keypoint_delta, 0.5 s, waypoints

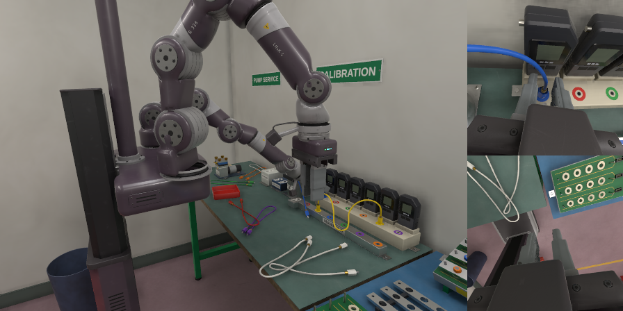R 163 236 556, 1 100 0, 32 -1 -95, 23. L 372 449 1099, 79 58 20, 25 -1 -97, 24. Base. Camera 533, -1 25 97, 100 5 0

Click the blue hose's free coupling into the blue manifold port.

R500500500 L464443497490513482486526480
